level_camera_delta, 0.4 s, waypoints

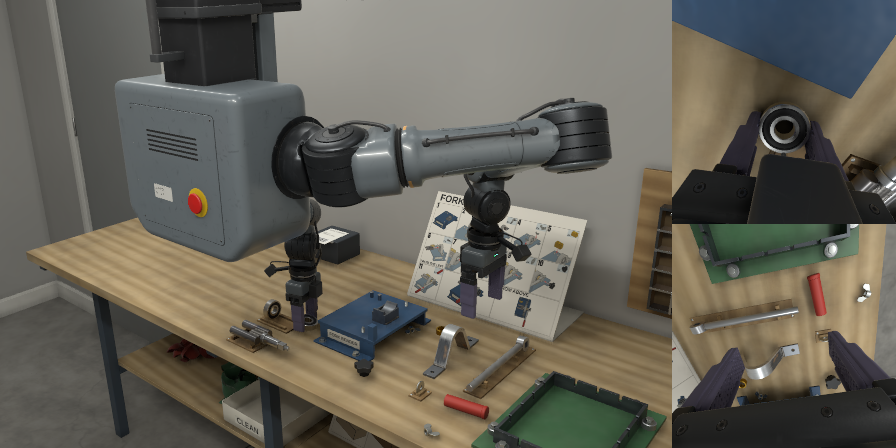R 273 612 1226, 0 100 0, -66 0 -75, 94. L -104 807 1536, 0 100 0, -48 0 -87, 52. Base. Camera 818, -1 34 94, 100 3 0

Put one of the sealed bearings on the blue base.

L500480500500501500487 B500500500
